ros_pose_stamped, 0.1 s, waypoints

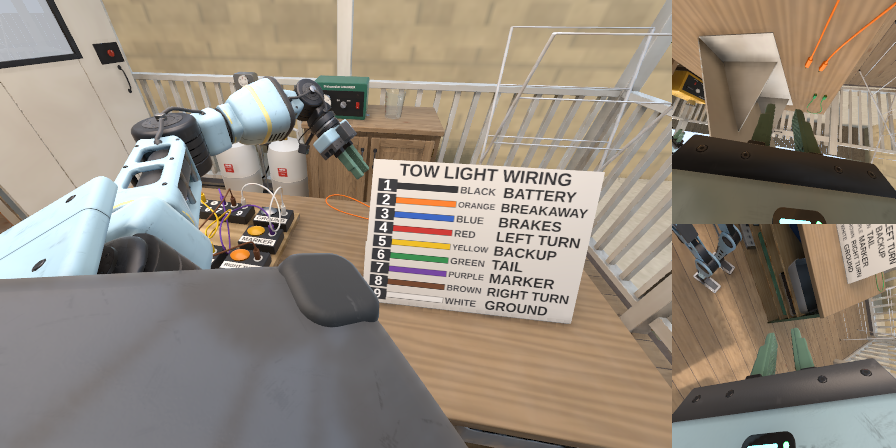R 421 -347 1113, 10 57 -81, 57 64 52, 21. L 461 581 1045, 42 -58 -70, 81 59 0, 26. Base. Head 63 39. Camera 136 76 1358, 35 69 -63, 89 -45 0
right_pose: {position: {x: 0.4210, y: -0.3469, z: 1.1129}, orientation: {x: -0.302, y: -0.903, z: -0.302, w: 0.046}}
right_gripper: {position: 0.0211}
left_pose: {position: {x: 0.4614, y: 0.5813, z: 1.0450}, orientation: {x: 0.418, y: 0.821, z: -0.176, w: 0.348}}
left_gripper: {position: 0.0258}
base: {forward: 0.0000, left: 0.0000, turn_left: 0.000}
head: {pan: 1.101, tilt: 0.682}

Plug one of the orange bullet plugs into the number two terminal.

right_pose: {position: {x: 0.4215, y: -0.3469, z: 1.1127}, orientation: {x: -0.307, y: -0.901, z: -0.302, w: 0.045}}
left_pose: {position: {x: 0.5078, y: 0.5632, z: 1.0106}, orientation: {x: 0.410, y: 0.825, z: -0.166, w: 0.350}}
base: {forward: -0.0003, left: 0.0002, turn_left: 0.000}
head: {pan: 1.099, tilt: 0.681}
